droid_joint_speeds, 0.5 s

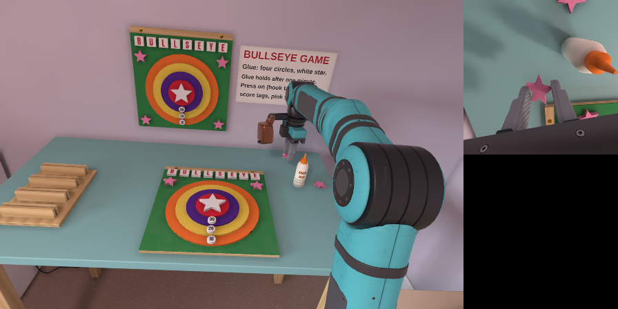R joints -14 12 88 -1 80 -101, 760 171 91, 0 -1 -100, -91 -41 0, 29. Camera -145 188 600, 84 18 -52, 25 -96 8

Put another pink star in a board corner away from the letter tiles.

[-0.14, -0.44, 0.60, 0.00, -0.15, -0.20, 0.76]
